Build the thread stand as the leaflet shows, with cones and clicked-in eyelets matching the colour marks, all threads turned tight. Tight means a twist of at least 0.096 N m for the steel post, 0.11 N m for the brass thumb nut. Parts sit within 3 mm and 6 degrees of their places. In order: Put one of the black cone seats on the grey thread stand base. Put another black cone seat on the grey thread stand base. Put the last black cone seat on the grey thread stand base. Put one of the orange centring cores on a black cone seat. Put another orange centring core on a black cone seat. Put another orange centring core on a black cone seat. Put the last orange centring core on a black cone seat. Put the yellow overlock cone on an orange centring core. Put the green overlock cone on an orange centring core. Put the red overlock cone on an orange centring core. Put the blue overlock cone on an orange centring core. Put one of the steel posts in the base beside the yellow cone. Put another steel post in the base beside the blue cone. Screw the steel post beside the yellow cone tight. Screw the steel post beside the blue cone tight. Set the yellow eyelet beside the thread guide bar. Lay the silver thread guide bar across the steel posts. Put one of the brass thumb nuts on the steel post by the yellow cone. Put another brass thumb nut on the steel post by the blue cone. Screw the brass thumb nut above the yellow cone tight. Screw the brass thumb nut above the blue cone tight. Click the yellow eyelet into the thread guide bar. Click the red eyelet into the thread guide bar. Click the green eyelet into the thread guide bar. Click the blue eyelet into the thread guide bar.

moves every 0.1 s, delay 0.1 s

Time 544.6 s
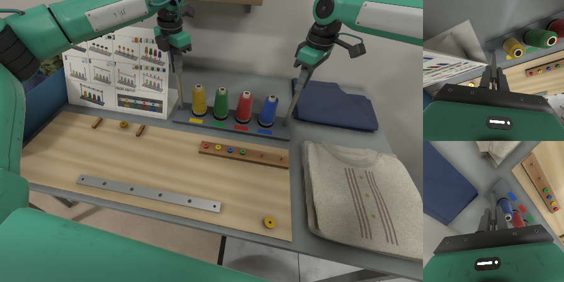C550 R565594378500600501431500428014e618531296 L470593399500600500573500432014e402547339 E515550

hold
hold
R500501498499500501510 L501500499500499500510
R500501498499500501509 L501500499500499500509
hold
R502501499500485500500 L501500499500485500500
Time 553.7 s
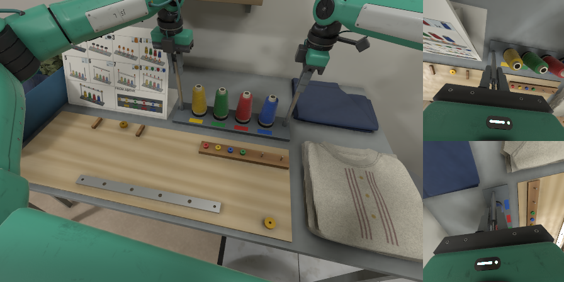C550 R565594378500600500477500403020e619533296 L470593399500600500598500478023e402547339 E515550

L500500498
hold
R502500499 L501499499
R502493498 L502493499
R501484498 L502484499
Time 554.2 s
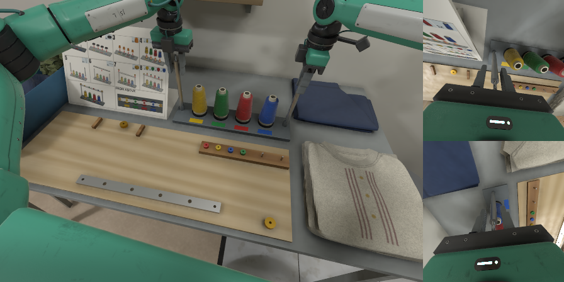C550 R565593378500600500477500403032e619533296 L470593399500600500597500478032e402547339 E515550

R501472498 L501471498
R501464497 L501463497
R502464493500498500500 L504464494
R504471487500494500500e491484499 L509472488
R507483478500490500500e501488494 L516485477e495493496
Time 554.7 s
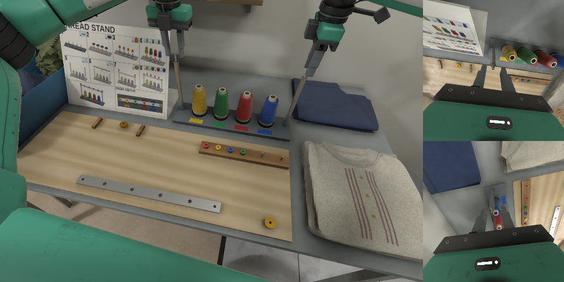C550 R566575375500600500481500402032e619525293 L472575396501600500597499478032e404540338 E515550

R510495469500486500500e510494490 L522500468500499501500
R512508462500483500500 L525517464
R512518459500482500500 L526530464
R511524461500482500500 L524537465
R510526465499484500500 L523538465500500500497
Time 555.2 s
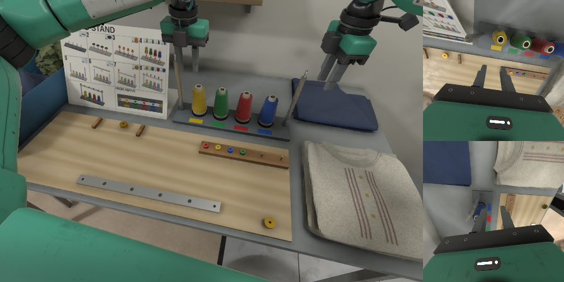C550 R571580356500600501512501401032e634528281 L484585378500600501598501479032e404542339 E515550

R508523470499487500500 L523538465
R507519475500489501500e505504496 L524538466
R505513483500492501500 L524538466
R504507489500496500500 L523537466
R502504494 L522536468e504516503
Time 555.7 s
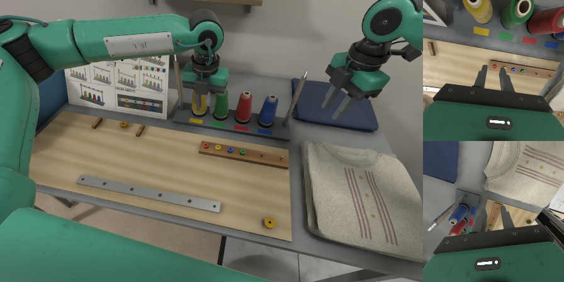C550 R574589345500600500530500405032e641532274 L497606360499600501598501479029e409551343 E515550

L519533472500499499500e504514502
L515529478
L510525485
L506518491
L503511495
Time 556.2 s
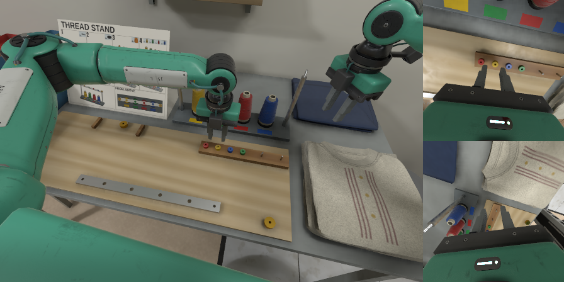C550 R574589345500600500530500405032e642532274 L504621350500600501598500480029e415557345 E515550

L502506497
L501503499
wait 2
L501500499
hold
R501501499500499500500
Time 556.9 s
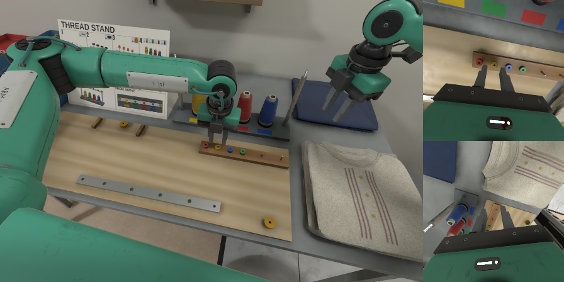C550 R574589345500600500530500405032e642532274 L504622349500600501598500479029e415558345 E515550

hold
hold
L502505499
L502510499
L502515499
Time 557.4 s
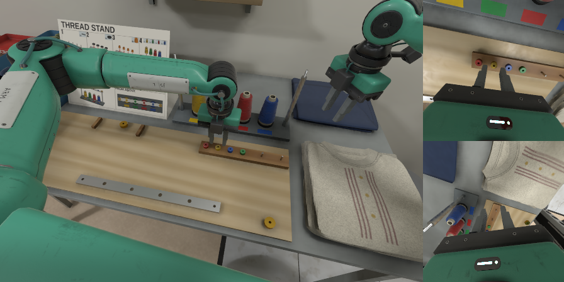C550 R574589345500600500531500405032e642532274 L504624350500600501598500479029e416559345 E515550

L501517499
L501514499
L501509499
L501505498
hold
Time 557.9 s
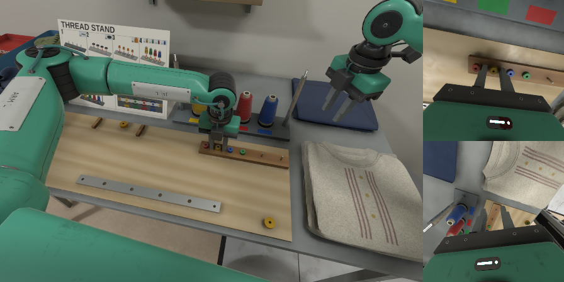C550 R574589345500600500531500405032e642532274 L505630349500600501598500479029e416562345 E515550

hold
L501500499500500500471
hold
hold
hold
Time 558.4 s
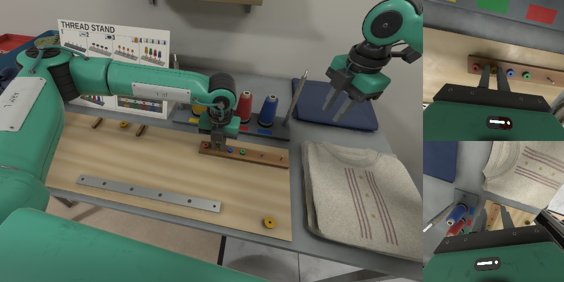C550 R574589345500600500531500405032e642532274 L505630349500600501598500479017e416562345 E515550

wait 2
L501494499
L500487499
L499479496
L498475492
L494481482
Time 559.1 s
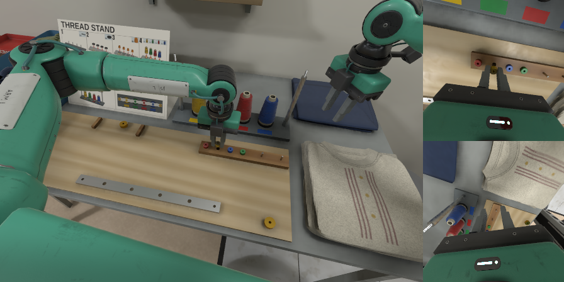C550 R574589345500600500531500405032e642532274 L504622348500600501598500479017e415558345 E515550

L489491471e476493492
Re490496511 L483499461
L480503455e472505490
Re492495511 L480505452e472509490
L480508451e474509490
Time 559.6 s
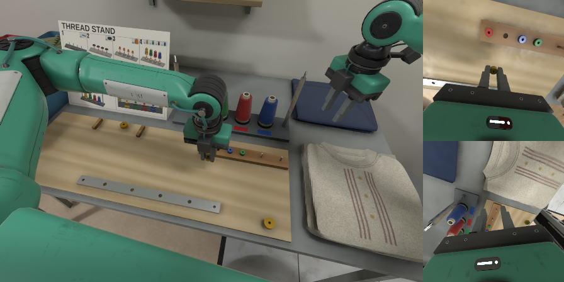C550 R574590345500600500531500405032e642532274 L495622327501600501598500479017e407558342 E515550

L481506455e476506489
L483505459e478505491
L486507466e481507491
L490508474e482507491
L494510483e484507492
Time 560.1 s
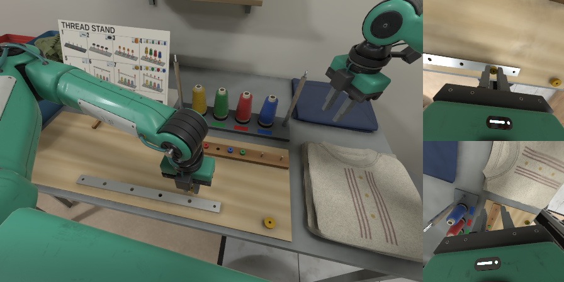C550 R574589345500600500531500405032e642532274 L486624307500600501598500479017e404560341 E515550

L498508491e483505493
Re492499510 L500505495e483505492
L501502498
L501501499500499500500
hold
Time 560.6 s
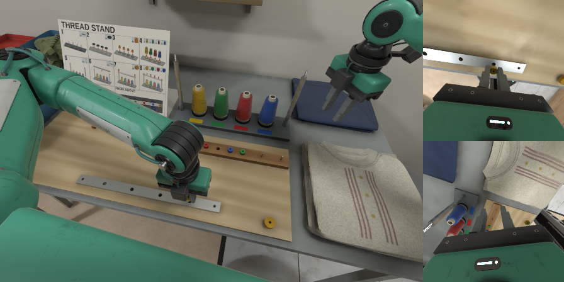C550 R574589345500600500531500405032e642533274 L485627305500600500598500480017e404561341 E515550

hold
L506505500
L510509500
L508509499
L503506499
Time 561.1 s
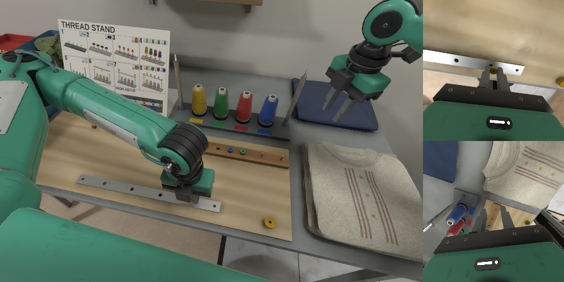C550 R574589345500600500531500405032e642533274 L487629305500600500598500480017e406563342 E515550

L501504499
L500504499
hold
hold
hold
L501501499
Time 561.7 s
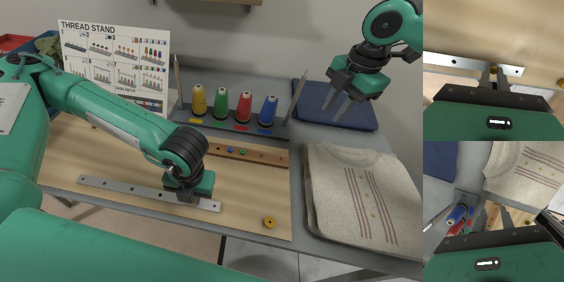C550 R574589345500600500531500405032e642533274 L487630305500600500598500480017e406564342 E515550

L501499499
L500498499
L498498499
L496499500
L496500500
L497501500
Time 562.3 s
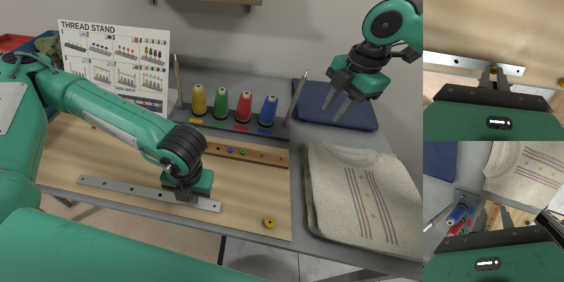C550 R574589345500600500531500405032e642533274 L485629306500600500598500480017e404563341 E515550

L499503499
L501506499
L501506499
L501506499
hold
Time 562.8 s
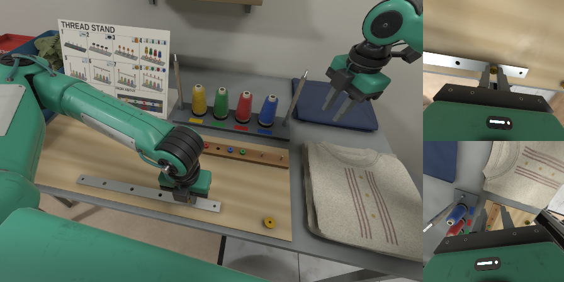C550 R574589345500600500531500405032e642533274 L485631306500600500598500480017e403565341 E515550

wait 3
L501502499
hold
hold
L501496499
L500489499
L495482502
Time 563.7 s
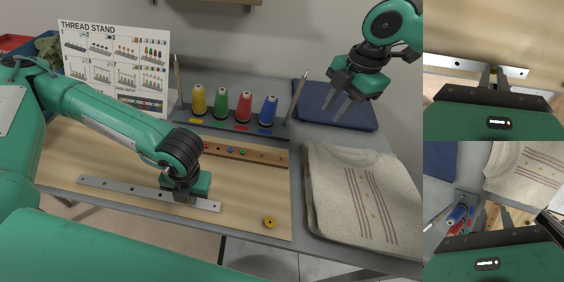C550 R574589345500600500531500405032e642533274 L485631306500600500598500480017e403565341 E515550

L489479507
L479485513
L468493519e440492462
L459498521e433494452
L454500520
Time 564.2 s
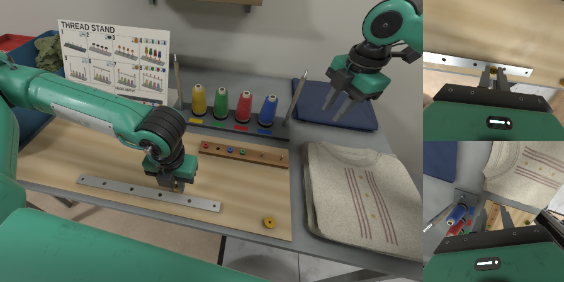C550 R574589345500600500531500405032e642533274 L472623313501600500598499480017e382558328 E515550

L451501515
L450500511
L450500507
L451501503
L453501499500499501500
